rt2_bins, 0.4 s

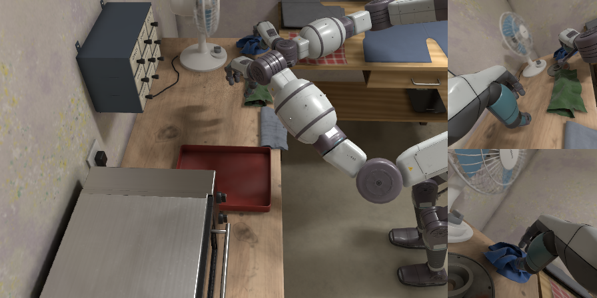R 814 -540 882, 27 -66 -70, 28 -64 71, 25, tips 22 34 153, 30 81 154, 6 78 155. L 866 -111 961, 16 -19 -97, -62 74 -25, 50, tips 21 -23 153, 30 -93 154, 6 -93 154. Base. Camera 791 1004 1855, 9 -67 -74, -100 -9 -4

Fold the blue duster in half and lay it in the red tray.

0 127 131 126 128 128 128 230 128 132 128 128 124 128 128 123 128 128 128 128 128 128 128 148 128 128 128 128 128 128 128 128 128 128 128 128
